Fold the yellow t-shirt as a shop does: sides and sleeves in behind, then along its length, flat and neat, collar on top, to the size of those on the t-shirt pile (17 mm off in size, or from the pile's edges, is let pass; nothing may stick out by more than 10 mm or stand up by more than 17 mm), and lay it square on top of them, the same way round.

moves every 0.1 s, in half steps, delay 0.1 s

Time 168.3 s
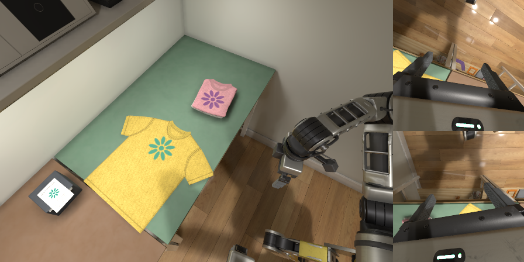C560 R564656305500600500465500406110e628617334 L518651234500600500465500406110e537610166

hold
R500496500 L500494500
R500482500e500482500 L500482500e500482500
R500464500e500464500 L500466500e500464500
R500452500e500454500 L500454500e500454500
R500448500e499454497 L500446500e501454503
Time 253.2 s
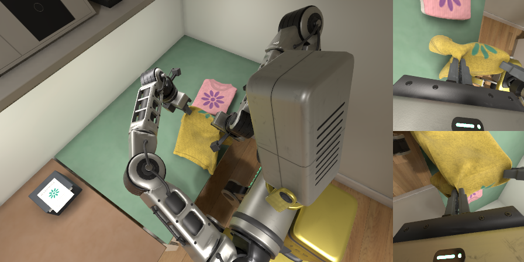C560 R521660346482586548416462537004e568581373 L492660365544589510575470440004e470614288

R500500500
hold
hold
hold
hold
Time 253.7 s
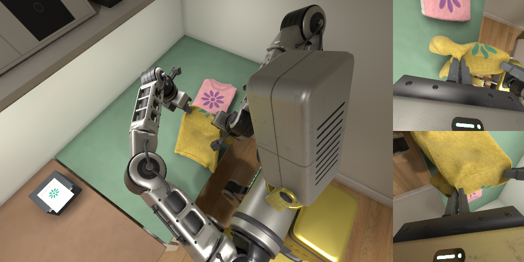C560 R521660347482586548415462537004e569581373 L492660365543589511575471440004e470614287

hold
hold
L498502499
hold
hold
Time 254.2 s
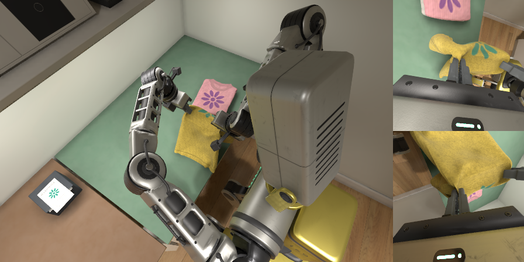C560 R521660347482586548415462537004e569581373 L492660365543589511575471440004e470614287

hold
hold
hold
hold
hold
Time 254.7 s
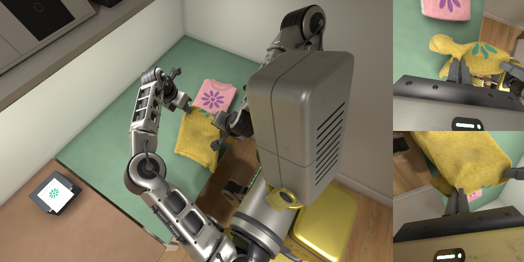C560 R521660347482586548415462537004e569581373 L492660365543589511575471440004e470614287

hold
hold
hold
R503494503503500497500 L501494507503500499500
R506488511506502496500 L505488513507500499500
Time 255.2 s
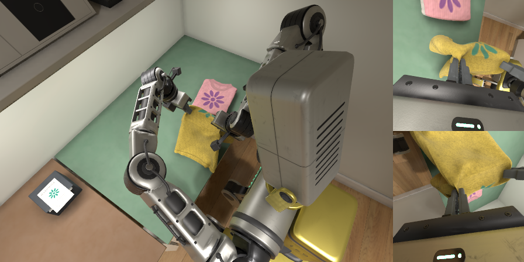C560 R521660347483586549415462537004e569580372 L492660366544589511574471440004e470614287

R507484514506502496500 L508484517510500498500
R508482517507502494500 L507482519510500498500
R507478519510502493500 L508478521511500496500
R509476519512502492500 L507476523513500495500
R509476519512502492500 L508476521513500495500
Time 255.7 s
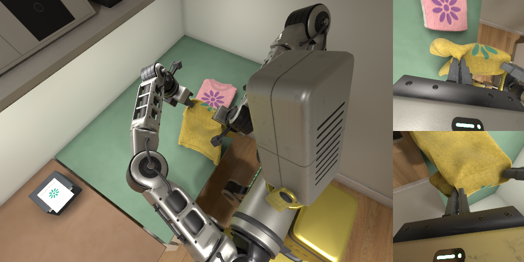C560 R523655352488582556414463535004e572580372 L494655371547586519573474437004e471614288

R509476519512500492500 L507476519513500495500
R508476517512500492500 L507476519513498495500
R507476514512500492500 L505476518514498493500
R507480514510500492500 L504480515513500495500
R504484511510500493500 L502484510511500496500
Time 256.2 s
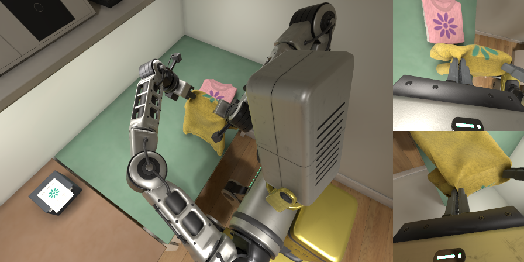C560 R525648356493576564412466532004e573578371 L496648375551581530572478435004e470614288

R498494499 L496494498e492494488
R491506485503500497500 L490506489503498499500e486494483
R486512478 L484514482
R484514477 L483516479
R484518477 L484516477500500500500
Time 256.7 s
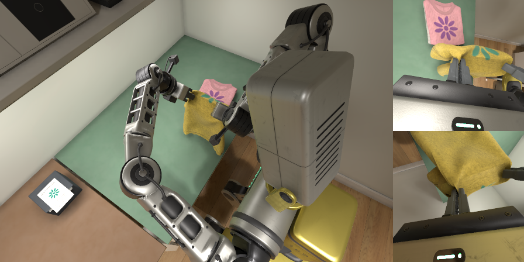C560 R524649354495574567411467530004e569577368 L495649373552579532573479435004e468613284

R484520477e469496477 L482518476
R484520477e470496475 L482522476
R485522475 L482524476
R485526475497500501500 L484526477
R485528475 L484528477
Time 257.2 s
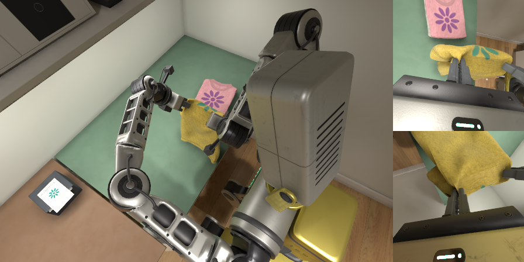C560 R519655348495575566411467531004e559577361 L490655367552579532573479435004e461615277

R484530477 L484530477497502501500
R484532477497500501500 L482532476
R484534477 L481534478496500500500
R485536475497500503500 L484534477496500500500
R485536475497500503500 L484536477495502502500
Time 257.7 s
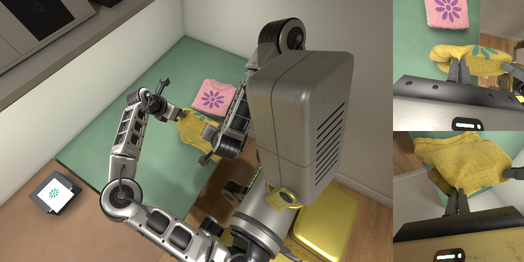C560 R515663342494576565411466531004e549579356 L486663361553580530572477434004e457619273

R485538475495500502500 L484538477495502502500
R485538475495500502500 L484540477495502502500
R486536478495500502500e471512478 L485536480496500500500
R491524485 L491522487497500501500
hold
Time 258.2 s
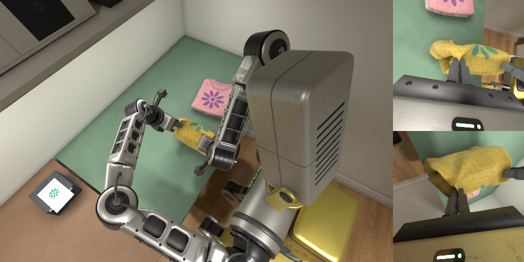C560 R512672337493578562412465533004e541582351 L483672356552581526571475435004e455622270

L498502499
hold
R501502498500500500500
hold
hold
hold
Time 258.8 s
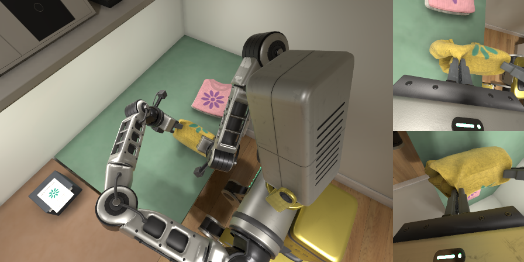C560 R512672337492578562412465533004e541582351 L483672356552581526571475435004e455622270

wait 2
R499500497 L498502499
R495506491 L494506493
R490514482497500501500 L490514484497500501500
R486518478 L483518479
R485520475497500501500 L484520477497500501500
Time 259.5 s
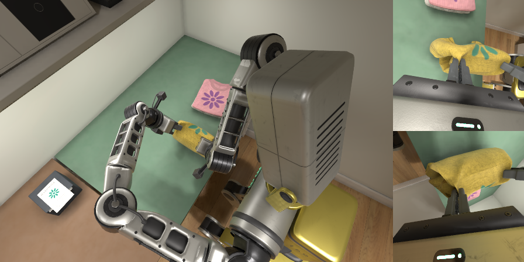C560 R510674334492578562412465533004e538584349 L481674354552582525571474435004e454623268

R484522473497500501500 L483522475497500501500
R484524473497500501500 L481524474497502501500
R482526472497500503500 L480526471496502500500e492506483
R481528469 L480528471e492504483
R481530469497500503500 L480528471496500500500
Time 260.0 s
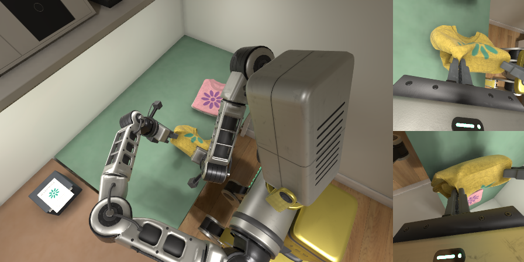C560 R506680328491579560413464534004e532588343 L477680347552583522571473435004e451625263

R481530469495500502500 L480530471495502502500
R481532469495498502500e473532492 L482532472495502502500
R483532470494498504500e469542501 L483532470493502501500
R482532472494500504500e468546507 L481532469493502501500
R482530472494500504500e469548510 L482530472492500503500
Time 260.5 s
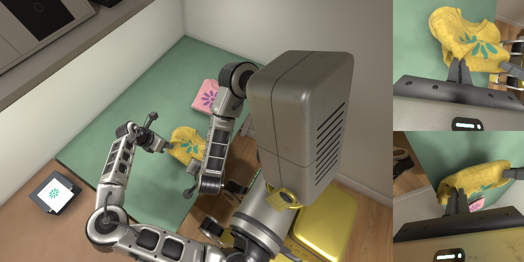C560 R501688320489581557414463535004e524597341 L472688339552584517570470435004e450628259

R482530472491500505500e473550512 L483530475490500502500
R484530473491500505500e476548513 L484528477490502502500
R485528475491500505500e479548512 L484528477492502503500
R486526478493500506500e482546511 L486524478492502503500
R487524481493500506500e486534507 L489522482492502503500
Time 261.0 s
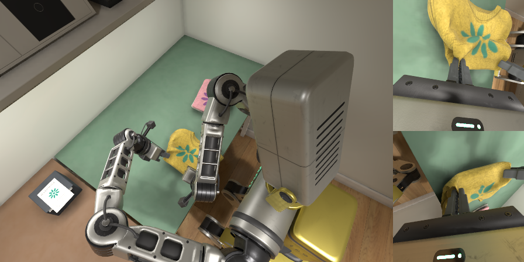C560 R496696314486584552415463538004e518610344 L467696333550586510570467437004e449630258

R490520482493500506500 L491520485492500503500
R494512489 L495512491
hold
hold
hold
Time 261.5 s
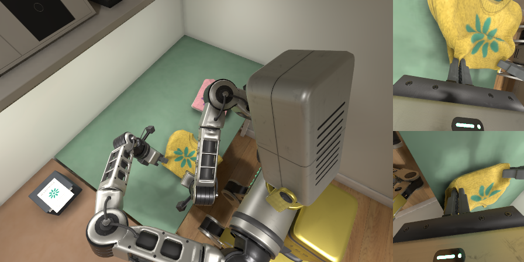C560 R495699311483586549416461539004e517613343 L466699330549587506571465438004e449631258

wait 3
R503502497498500499510e499508506 L495500502500500500510
R507502494498500499516e497514507 L491502505500500500516
R509502495e498510505 L490502507
R509502495500500500506 L493502506500502500506
R510502493 L493502506
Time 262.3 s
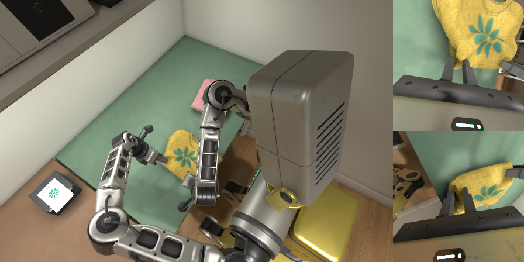C560 R496700310483586548416462539026e516615344 L464700331549587506570465438026e449631260

R510500493 L490500507500500500500
R510498493 L490498508
R511496494 L490496508
R513494491 L488494508
R513492491 L485492509
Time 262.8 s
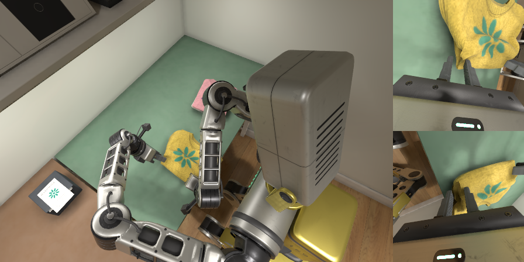C560 R499699308483586548416462539026e516614343 L461699333549587506570465438026e450632262

R513492491 L487492509
R512492492500500500503 L490492508499500502503
R512478497495500498500 L492480507499498506500
R511462501490502493500 L492464507500498509500
R510456502488504492500 L496454509499498511500
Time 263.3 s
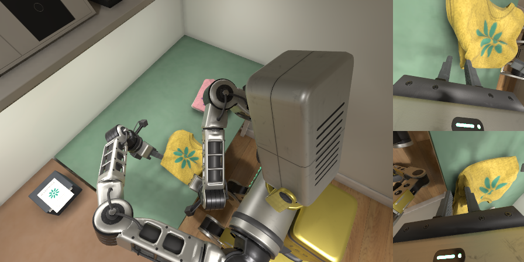C560 R503693306485588545416465541029e517612346 L459694336546589506572467439029e451630264

R510458502488506492500 L498456510498496510500
R511472509489504495500 L504472515499496511500
R511488518489502495504 L512490521499498511504
R514498528489502495500 L519498526499500513500
R515498533487502494500 L519496531499498513500
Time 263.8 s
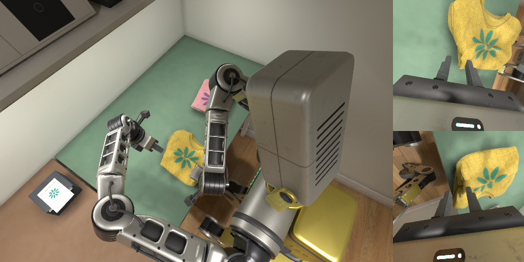C560 R506687310491593535415474547033e522610357 L460687340536593506576474441033e453624267

R520496538485502495500 L522494534500498515500e520476529
R522494539485502495503 L525494536499498517503
R521494540484504493500 L528494539499498517500
R520494542484504493500 L526494538501496518500
R520494542484502493500 L525494538501496518500
